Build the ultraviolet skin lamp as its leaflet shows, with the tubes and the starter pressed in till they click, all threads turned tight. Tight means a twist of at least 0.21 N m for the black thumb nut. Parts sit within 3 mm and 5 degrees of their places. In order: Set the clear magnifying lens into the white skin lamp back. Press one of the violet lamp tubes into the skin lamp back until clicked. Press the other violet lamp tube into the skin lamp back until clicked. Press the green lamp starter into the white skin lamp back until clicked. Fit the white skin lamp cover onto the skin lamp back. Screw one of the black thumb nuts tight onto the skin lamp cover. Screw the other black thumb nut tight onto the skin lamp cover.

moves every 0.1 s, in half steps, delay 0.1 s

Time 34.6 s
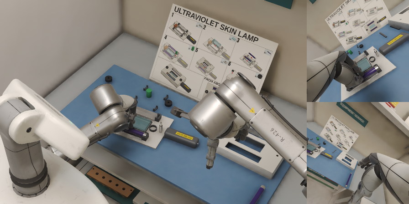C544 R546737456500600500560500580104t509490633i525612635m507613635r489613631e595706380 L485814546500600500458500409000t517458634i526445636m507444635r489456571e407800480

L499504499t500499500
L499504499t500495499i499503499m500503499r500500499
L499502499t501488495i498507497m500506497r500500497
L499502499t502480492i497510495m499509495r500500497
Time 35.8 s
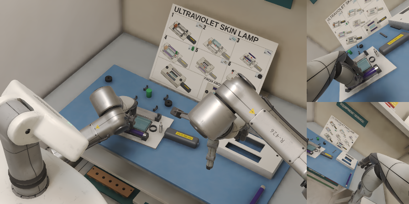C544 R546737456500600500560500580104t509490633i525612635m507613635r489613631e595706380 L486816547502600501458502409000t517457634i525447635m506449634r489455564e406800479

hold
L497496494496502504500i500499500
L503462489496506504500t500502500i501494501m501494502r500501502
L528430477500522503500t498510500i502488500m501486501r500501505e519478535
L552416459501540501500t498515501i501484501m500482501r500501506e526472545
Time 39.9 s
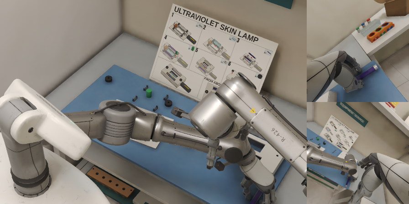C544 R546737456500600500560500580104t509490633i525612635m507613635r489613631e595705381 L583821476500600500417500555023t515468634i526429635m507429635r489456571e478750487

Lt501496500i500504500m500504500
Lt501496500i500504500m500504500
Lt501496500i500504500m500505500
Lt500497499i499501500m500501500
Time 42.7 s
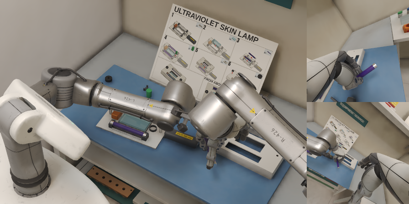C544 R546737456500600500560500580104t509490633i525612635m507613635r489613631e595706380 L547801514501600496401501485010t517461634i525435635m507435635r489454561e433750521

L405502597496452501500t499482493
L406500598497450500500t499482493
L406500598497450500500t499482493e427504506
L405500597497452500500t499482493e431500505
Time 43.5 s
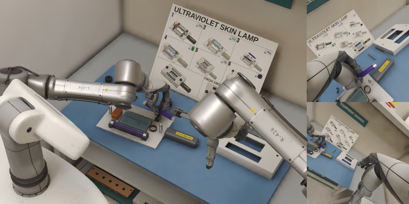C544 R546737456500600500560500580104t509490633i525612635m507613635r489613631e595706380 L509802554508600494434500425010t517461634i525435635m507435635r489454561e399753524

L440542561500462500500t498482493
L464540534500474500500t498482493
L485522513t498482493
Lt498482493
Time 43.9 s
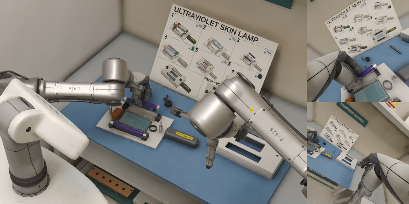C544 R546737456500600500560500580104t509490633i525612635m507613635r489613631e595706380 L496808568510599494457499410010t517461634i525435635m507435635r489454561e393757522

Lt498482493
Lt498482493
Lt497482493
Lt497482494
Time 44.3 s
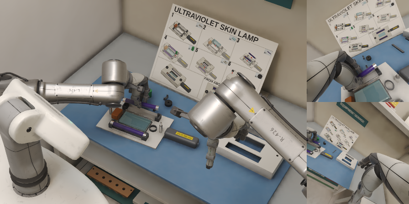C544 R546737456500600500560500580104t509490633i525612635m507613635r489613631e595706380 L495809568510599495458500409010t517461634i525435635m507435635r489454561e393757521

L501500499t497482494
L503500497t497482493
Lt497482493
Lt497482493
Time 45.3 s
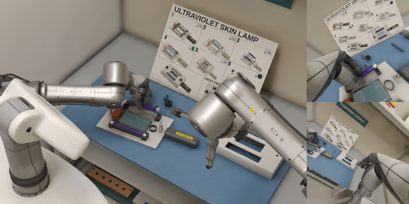C544 R546737456500600500560500580104t509490633i525612635m507613635r489613631e595706380 L496812569510599495456500410010t517461634i525435635m507435635r489454561e395758521

L496512499t496482493
L493504499t496482493
L496502499503500503500t496482493
L500504497504500510500t496483493
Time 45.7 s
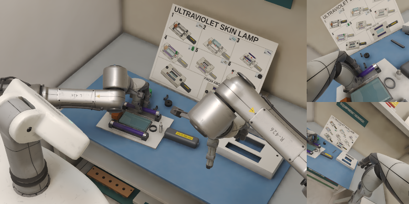C544 R546737456500600500560500580104t509490633i525612635m507613635r489613631e595706380 L496816569509599495455500411010t517461634i525435635m507435635r489454561e395760520

L501506499506500514500t496483493
L501504499507500513500t495483494
L501502499t495482494
Lt495482494
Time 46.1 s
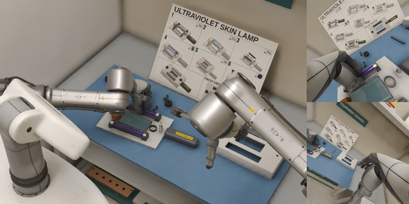C544 R546737456500600500560500580104t509490633i525612635m507613635r489613631e595706380 L496818570501600499455500411010t517462633i525435635m507436635r489454561e398760520

Lt495482494i499509497
Lt495482494
Lt496485495i499507497m500506497
Lt498494498i499503499m500502499
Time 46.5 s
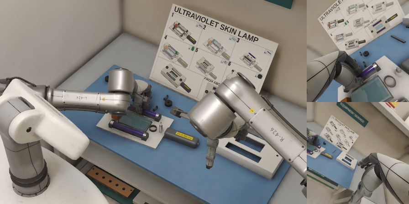C544 R546737456500600500560500580104t509490633i525612635m507613635r489613631e595706380 L496818569501600500455500411010t517462634i525436635m507436635r489454561e399760520

L497496497t500501500i499500500m500499500
L497492497501500501500i500499500
L499486499
L500480497t500501500i500499500m500499500
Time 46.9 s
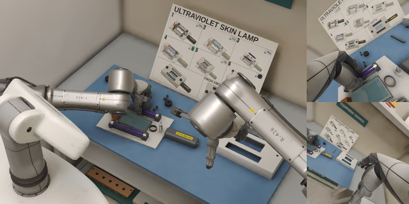C544 R546737456500600500560500580104t509490633i525612635m507613635r489613631e595706380 L496818569500600500455500411013t516464634i525434635m507434635r489454561e398760520

L500478497t500502500i500497500m500497500
L500482497t500503500
Lr500502504
Lt500502500m500499500r500503507
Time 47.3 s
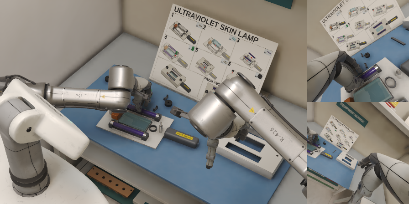C544 R546737456500600500560500580104t509490633i525612635m507613635r489613631e595706380 L496814569500600500455500411018t516466634i525432635m507432635r489454561e398759521

Lt500499500m500501500r500502510
Lt501496500i500504500m500504500
hold
Lt501496500i500504500m500504500
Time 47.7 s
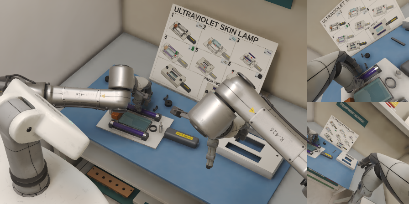C544 R546737456500600500560500580104t509490633i525612635m507613635r489613631e595706380 L496814569500600500455500411017t516466634i525432635m507433635r489457571e398759521

Lt500497500i500504500m500504500
Lt500497500i500504500m500504500
Lt500497500i500504500m500504500
Lt500497500i500505500m500504500
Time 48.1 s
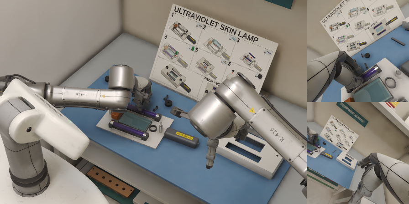C544 R546737456500600500560500580104t509490633i525612635m507613635r489613631e595706380 L496814569500600500455500411007t517461634i525438635m507438635r489457571e398759521

Lt501497500i500505500m500504500
Lt501497500i500505500m500504500
Lt501497500m500503500
L499502499t500497500i500502500m500502500
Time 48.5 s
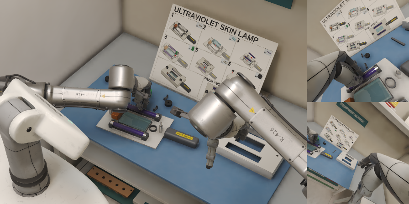C544 R546737456500600500560500580104t509490633i525612635m507613635r489613631e595706380 L496814569500600500455500411000t517457634i525443636m507443635r489457571e398759521

L499504499t500497499i500503499m500502499
Lt501489496i498507497m500505497r500500497
L500502497t502482493i497510496m499509496e506496503
Lt501488496i498506498m499505498r500500497
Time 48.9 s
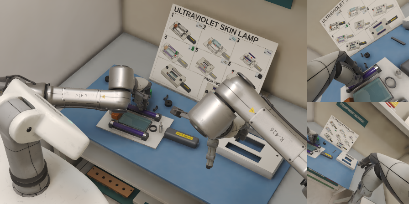C544 R546737456500600500560500580104t509490633i525612635m507613635r489613631e595706380 L496815569500600500455500411000t518455634i526445635m507446634r489456571e399759521

L499502499t500498499i500502499m500500501r500500497
L499506499m500499500r500500497
L499510499t500499499i500502499r500500497
L497516497t500497499r500499498
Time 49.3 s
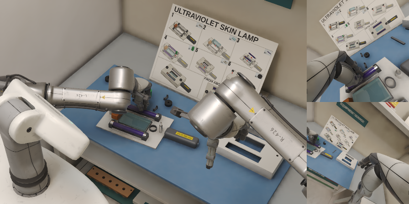C544 R546737456500600500560500580104t509490633i525612635m507613635r489613631e595706380 L496815569500600500455500411000t518456634i526445635m506448634r489456566e399759521

L497520497i499502500
L497524497r500499500
L496528496
L496526496t500494499i499504499m500499502r500500501
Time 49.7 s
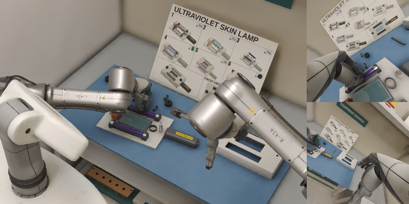C544 R546737456500600500560500580104t509490633i525612635m507613635r489613631e595706380 L497816570501600501455501411000t517456634i526445636m506449632r489455564e399759521

Lt501493498m500499502r500500501
Lt501493498r500500501
Lt501493498r500500501
L496522496t501493498
L494496497t500497499i500498500m501495503r500501502
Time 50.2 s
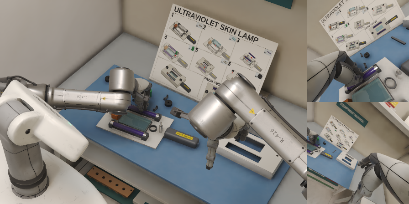C544 R546737456500600500560500580104t509490633i525612635m507613635r489613631e595706380 L497816570500600501455501411000t517456634i525446636m506449632r489455566e399759521

L497466503t500498499i500499499r500501503
L504434524500504500500t499504500i501493500m501491502r500501505
L512414548500510500500t499507500i501489500m500490501
L519438575500512500500t498510500i501489500m500488501e540446525
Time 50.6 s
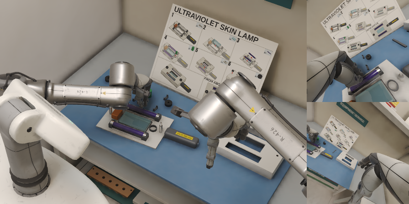C544 R546737457500600500560500580104t509490633i525612635m507613635r489613631e595706380 L497810572500600500454500411000t517457634i525445636m507443635r489457569e399756522

L528474595500512500500t498511500i500487500m500489500
L526510587500510500500t498510500i499489500m500490500
L518528565501508499500
L507524532i500496500
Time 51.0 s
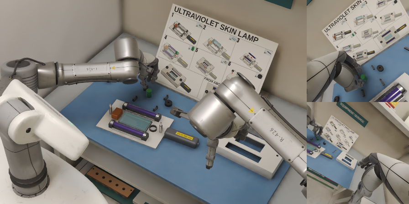C544 R546737456500600500560500580104t509490633i525612635m507613635r489613631e595706380 L502803589499600499447499415025t515470634i526429636m507429635r489457571e409748526

L500506511
hold
L497498497
hold
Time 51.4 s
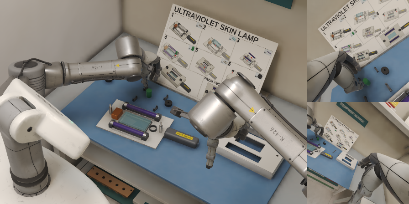C544 R546737456500600500560500580104t509490633i525612635m507613635r489613631e595706380 L503806594500600500445500416031t515473634i526425636m507426635r489457571e413748526

hold
L499500499500502500500
L499500499
hold
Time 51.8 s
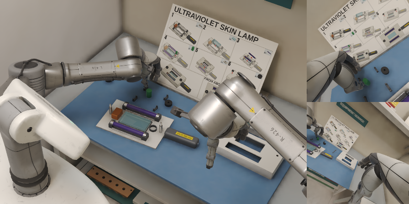C544 R546737456500600500560500580104t509490633i525612635m507613635r489613631e595706380 L503807594500600500445500417031t515473634i526425636m507426635r489457571e413748526

hold
hold
L496516496
L493534493
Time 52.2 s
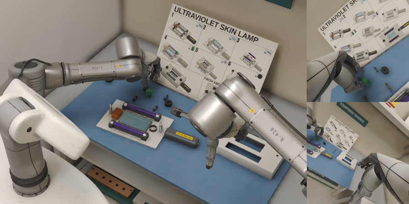C544 R546737456500600500560500580104t509490633i525612635m507613635r489613631e595706380 L503807594500600500444500417031t515473634i526425636m507426635r489457571e413748526

L493542493
L496536496500498500500
L500528497
L499522499t500497500i500503500m500502500
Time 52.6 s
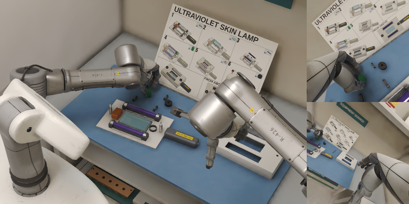C544 R546737456500600500560500580104t509490633i525612635m507613635r489613631e595706380 L502815593500600500445500416031t515473634i526425636m507426635r489457571e413752524

L497516497t501494500i500506500m500505500
L497510497i500506500m500505500
Lt501496500i500506500m500505500
Lt501496500i500506500m500505500
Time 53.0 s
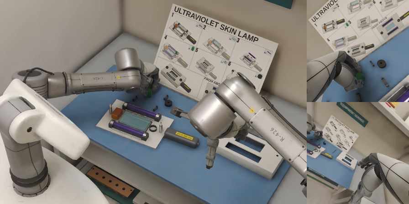C544 R546737456500600500560500580104t509490633i525612635m507613635r489613631e595706380 L502819593500600500445500416020t516467634i526431636m507431635r489457571e414754523

Li500506500m500505500
Lt500501500i500502500m500505500
Lt500498500i499503499m500501500
Lt501489497i499506498m500503498r500500498
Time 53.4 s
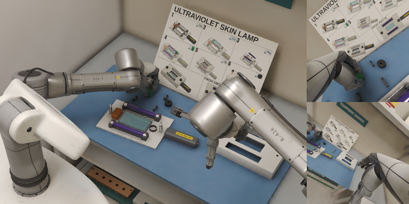C544 R546737456500600500560500580104t509490633i525612635m507613635r489613631e595706380 L502819593500600500445500416016t516467635i526435636m507435636r489457571e414754523

Lt502481494i498509497m499506497r500500497
Lt502480493i498510496m499508496r500500497
L497496497t502481493i498511496r500500497
Lt502481494m500509496r500500497
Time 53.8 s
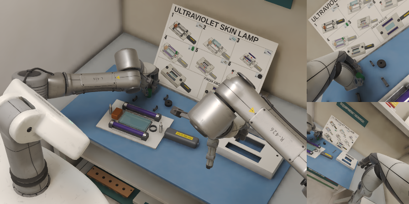C544 R546737456500600500560500580104t509490633i525612635m507613635r489613631e595706380 L502819593500600500445500416012t516464634i526436636m506436635r489457568e414754523

L497496497t501481494i498512496r500500497
Lt501481494r500500497
Lt501481493r500499497
Lt501484495i498510497m500507497r500499497
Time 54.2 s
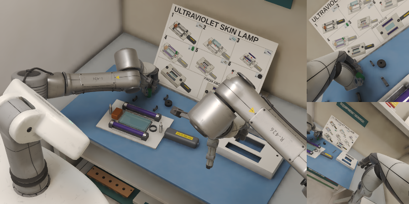C544 R546737456500600500560500580104t509490633i525612635m507613635r489613631e595706380 L502818593500600500445500416012t516464634i526436636m507436635r489457565e414754523

L500478494t501486496i498509497m500506498r500499497
L500444489501496499500t501486496r500499498e492476511
L501418470504488499500t501485496r500499499e479474513
L502408438507478496500t501484495r500498499e472486509
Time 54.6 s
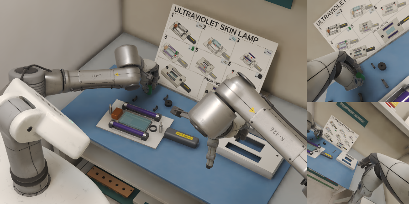C544 R546737456500600500560500580104t509490633i525612635m507613635r489613631e595706380 L502811592501600501447501415012t516465634i527436636m507436635r489455561e412752524

L508428404508470494500t501482494i497511497m500508497e476508499
L510462378510468496500t501480493i497512496m499509496
L513496367510468498500t502479492
L511518366510466498500t502479492
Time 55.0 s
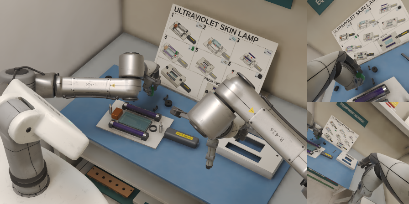C544 R546737456500600500560500580104t509490633i525612635m507613635r489613631e595706380 L504799572504600509466509407012t516464634i526436636m506436635r489453560e406753524

L512538383510468498500t501479493
L509552414507474499500t501480493i497513495
L504548448504484501500t501480493e529536473
L500526477501492501500t501480493e517514489
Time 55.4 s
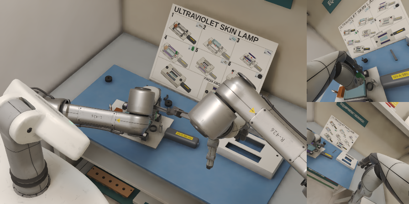C544 R546737456500600500560500580104t509490633i525612635m507613635r489613631e595706380 L506808551503599516486516402011t516464634i526436636m506436635r489453560e411766516

Lt501480493
L499500499t501480493
Lt501480493
Lt501480493
L499500499t501480493
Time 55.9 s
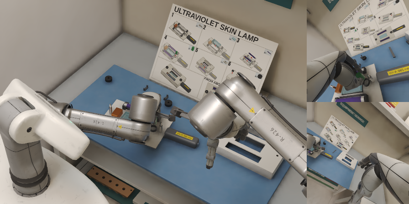C544 R546737456500600500560500580104t509490633i525612635m507613635r489613631e595706380 L507810550502599516487516402012t516464634i526436636m506436635r489453560e413768515

L499512496t501480493
L497526494500502500500t500480493
L499526496t500480493
L497518497t500480493
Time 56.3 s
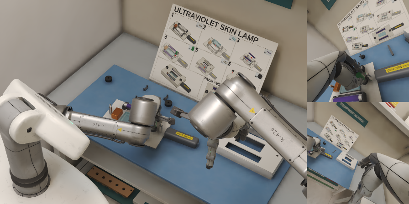C544 R546737456500600500560500580104t509490633i525612635m507613635r489613631e595706380 L507813549502599516487516402012t516464634i526436636m506436635r489453560e413770514

L499508496t500480493
L497502494497500500500t500480493
L499500499489500503500t500480493
L500502506480500503500t500480493
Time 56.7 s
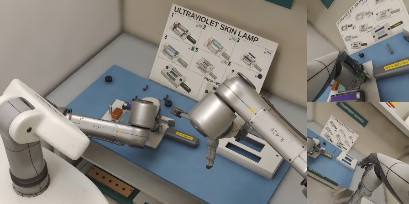C544 R546737456500600500560500580104t509490633i525612635m507613635r489613631e595706380 L507815549502599515487515402012t516464634i526436636m506436635r489453560e413771513

L500504508477500503500t500480493
L500504506482500502500t500480493
L499502501490500502500t499480493
Lt499480493
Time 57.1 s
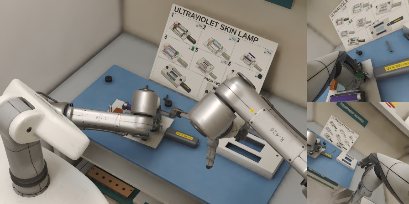C544 R546737456500600500560500580104t509490633i525612635m507613635r489613631e595706380 L507816550500600501487501401012t516464634i526436636m506436635r489453560e414769514

Lt499480493
Lt499480493
L499500499t500476491i497516494m500511495
L499504499t502464483i496522491m500517492e504496501
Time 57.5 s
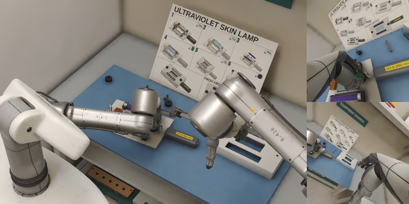C544 R546737456500600500560500580104t509490633i525612635m507613635r489613631e595706380 L507816550499600501487501401012t516464634i526436636m506436635r489453560e414769514

L500510497t502462481i495523490m500518491e504498501
L500514497t503461480i494523489m499519490
L500516497t503461480i495524489
Lt502461481i500526489
